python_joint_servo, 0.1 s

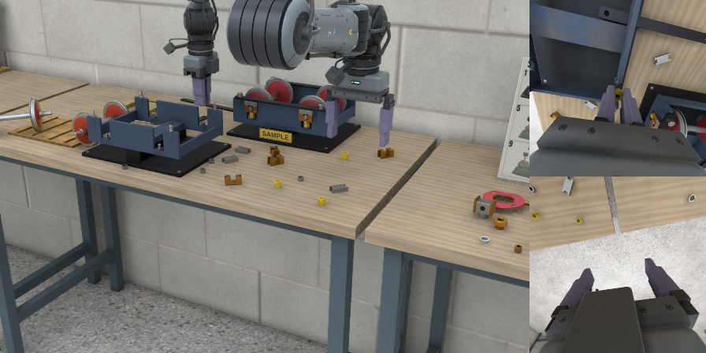R joints -50 1 -1 137 2 -87 -1, 160 -247 210, 0 0 -100, 0 -100 0, 94. L joints 74 39 -123 82 -46 -7 44, 447 298 129, -1 0 -100, 100 1 0, 15. Torso joints 698. Base. Camera -992 -671 638, 81 44 -39, 48 -88 0
right.servo_j([-0.873, 0.009, -0.011, 2.392, 0.039, -1.517, -0.021])
right.gripper.move(0.094)
left.servo_j([1.284, 0.681, -2.142, 1.427, -0.804, -0.121, 0.775])
left.gripper.move(0.015)
torso.move(0.698)
base.move(0.000, 0.000, 0.000)

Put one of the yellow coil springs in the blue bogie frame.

left.servo_j([1.274, 0.671, -2.144, 1.412, -0.795, -0.119, 0.765])
left.gripper.move(0.012)
